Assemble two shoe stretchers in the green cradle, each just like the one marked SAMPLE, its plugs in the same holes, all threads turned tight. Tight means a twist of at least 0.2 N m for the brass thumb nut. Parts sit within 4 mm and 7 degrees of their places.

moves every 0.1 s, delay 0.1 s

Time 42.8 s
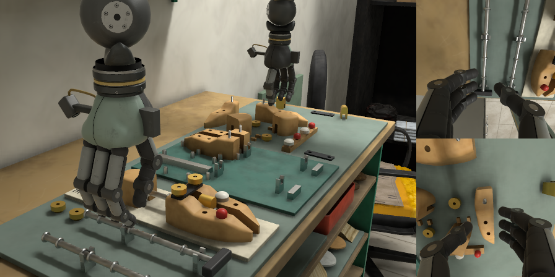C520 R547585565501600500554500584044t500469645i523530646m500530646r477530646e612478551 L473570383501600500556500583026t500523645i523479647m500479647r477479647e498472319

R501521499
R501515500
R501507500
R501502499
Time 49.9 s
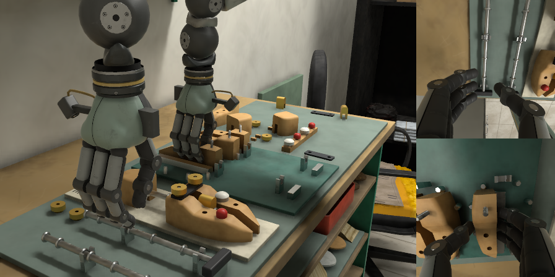C520 R493591486499600500446499416033t500474645i523524647m500524647r477524647e557488511 L473570383501600500556500583026t500523645i523479647m500479647r477479647e498473319

R502471501i500501500m500501500r500501500
R503458505500498500500t500496500i500504500m500504500r500504500
R505453513500495500500t500495500i500506500m500506500r500506500
R509463531500487500500
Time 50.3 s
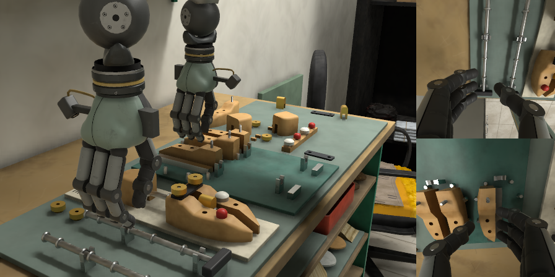C520 R494578487498600500448499415036t500472645i523526647m500526647r477526647e559481513 L473570383501600500556500583026t500523645i523479647m500479647r477479647e498473319

R513480551501478501500t500497500e519481522
R515492561501471501500e522484524
R516496562502467501500e521487521
R516498561503464501500t500499500e520489518
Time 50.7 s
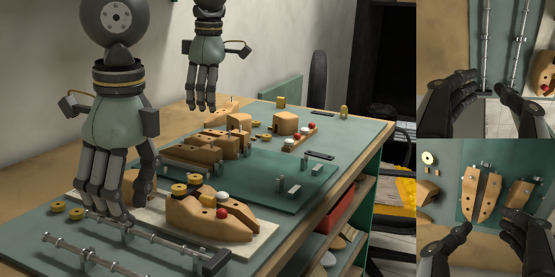C520 R499570508497600500480500402044t500469645i523530647m500530647r477530647e568472522 L473570383501600500556500583026t500523645i523479647m500479647r477479647e498473319

R516499561503462501500e519491516
R515498560503461501500e517498516
R515499561503461501500e517508518
R516502561504463501500e515514517
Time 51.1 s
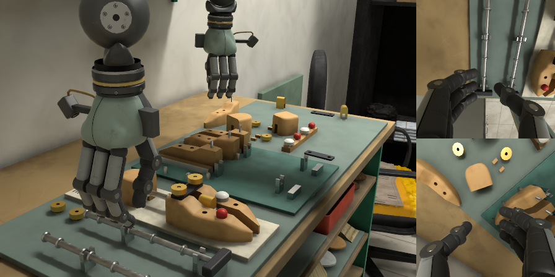C520 R505569535495600502536504407045t500468645i523531647m500530647r477530647e577468531 L473570383501600500556499583026t500523645i523479647m500479647r477479647e498473319

R516505562504465501500e513515514
R515510558504469500500e507517509
R513515551503474500500e502522506
R510520535502482500500e498524503
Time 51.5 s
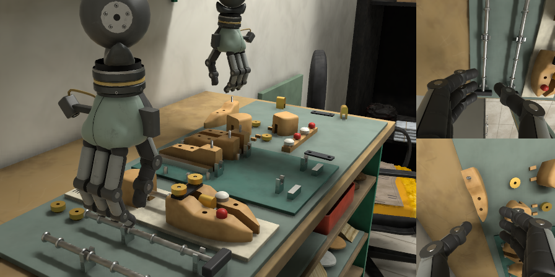C520 R511573560494600504576507435045t500468645i523531647m500530647r477530647e583473537 L473570383501600500556500583026t500523645i523479647m500479647r477479647e498473319

R506522518502489500500e496518500
R503514506
hold
hold
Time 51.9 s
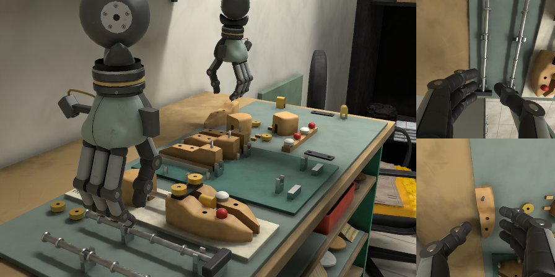C520 R513580568493600504584508447045t500468645i523531647m500530647r477530647e583480538 L473570383501600500556500583026t500523645i523479647m500479647r477479647e498473319

hold
hold
R501500500
R501504499
R501511499
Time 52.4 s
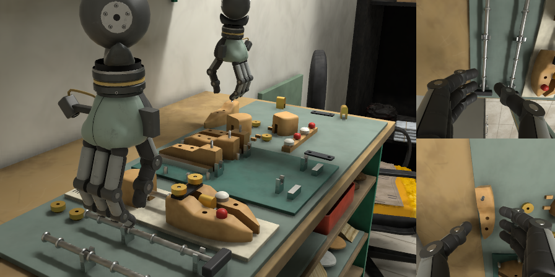C520 R513580568493600505584508446045t500468645i523531647m500530647r477530647e583480538 L473570383501600500556500583026t500523645i523479647m500479647r477479647e498473319

R501518499e494518498
R501523499e493523497
R502523500
R501520500
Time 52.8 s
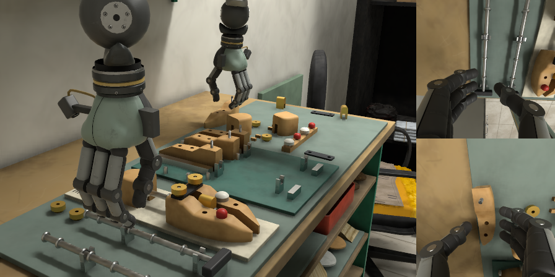C520 R513587567493600505584508446045t500468645i523531647m500530647r477530647e582486538 L473570383501600500556500583026t500523645i523479647m500479647r477479647e498473319

R501512499
hold
hold
hold
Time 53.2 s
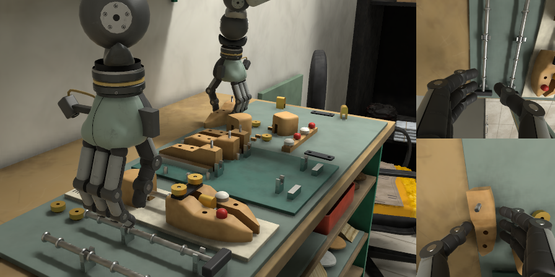C520 R513593567493600505584508446045t500468645i523531647m500530647r477530647e581490537 L473570383501600500556500583026t500523645i523479647m500479647r477479647e498473319

hold
Rt500502500i500498500m500498500r500498500
Rt500505500i500495500m500495500r500494500
Ri500494500
Rt500505500i500494500m500495500r500494500
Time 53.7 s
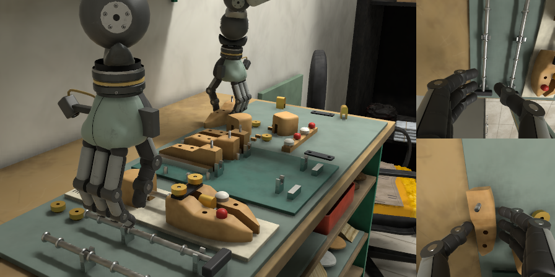C520 R513593567493600505584508446040t500470645i523528647m500528647r477527647e581490537 L473570383501600500556500583026t500523645i523479647m500479647r477479647e498473319

Rt500505500i500495500m500495500r500494500
Rt500505500i500494500m500495500r500494500
Rt500500501i500494500m500495500r500498500
Rt500503499i500498499m500499499r500498499
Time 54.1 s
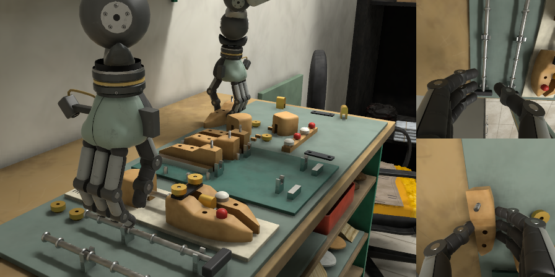C520 R513593567493600505584508447032t500473645i523523647m500524647r477522647e581490537 L473570383501600500556500583026t500523645i523479647m500479647r477479647e498473319

Rt500510497i500496498m500496499r500495498
Rt500517494i500494497m500494498r500492497
R502497500t500518494i500493498m500492498
R501486498500503500500i500492498r500491498
R500472495499507500500i500491498
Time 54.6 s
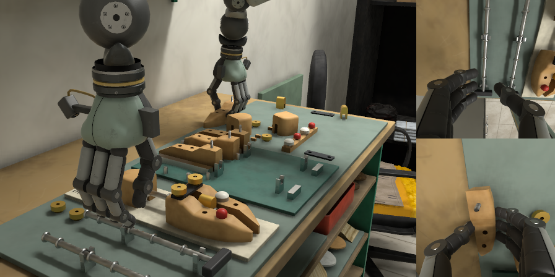C520 R513593567493600505584508447030t500475645i523522646m500523647r477522647e581490537 L473570383501600500556500583026t500523645i523479647m500479647r477479647e498473319

R497459484499513500500m500491498
R495454472499518500500
R490461458499523499500
R487473448499526499500e484489487
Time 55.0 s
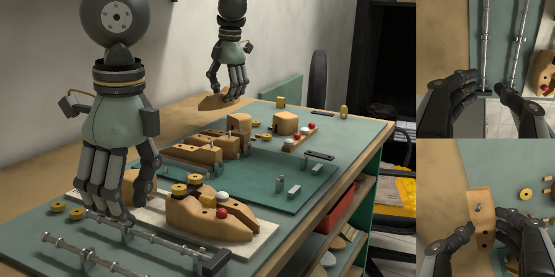C520 R511578561494600505573508432030t500475645i523522647m500523647r477522647e583482539 L473570383501600500556500583026t500523645i523479647m500479647r477479647e498473319

R484485442499528499500e478488481
R483492438499530499500e472489475
R484497439499531499500e470494472
R484498439499532499500e470495469
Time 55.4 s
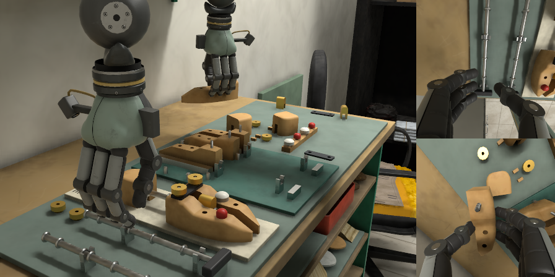C520 R503570537497600506539506408030t500475645i523522647m500523647r477522647e576476532 L473570383501600500556500583026t500523645i523479647m500479647r477479647e498473319

R484499439500532499500e470495465
R484499440501531500500e469497461
R484499439500530500500e471497458
R484499439500529500500e472498454
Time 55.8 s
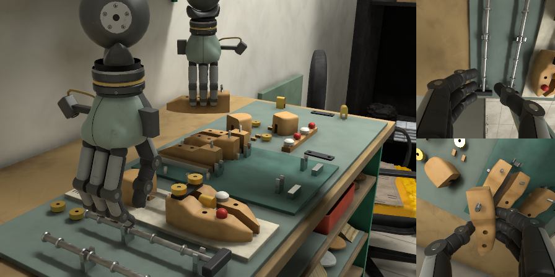C520 R495570511501600507494507400030t500475645i523522647m500523647r477522647e564474518 L473570383501600500556500583026t500523645i523479647m500479647r477479647e498473319

R485501439501526500500e473504451
R485505442501523500500e476509450
R488516451500518500500e479517452
R491527462500513500500
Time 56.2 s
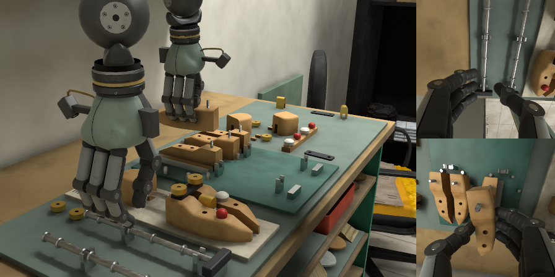C520 R488571485504600507456508410030t500475645i523522647m500523647r477522647e553474498 L473570383501600500556500583026t500523645i523479647m500479647r477479647e498473319

R496531480
R500527495500502501500
R502516501
hold
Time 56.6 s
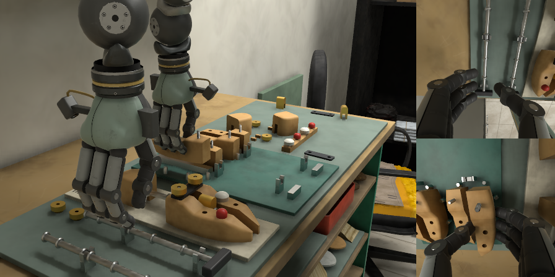C520 R484583474506600507446509416030t500475645i523522647m500523647r477522647e548484487 L472570383501600500556500583026t500523645i523479647m500479647r477479647e498473320

hold
hold
R501499500
R501500501499499501500
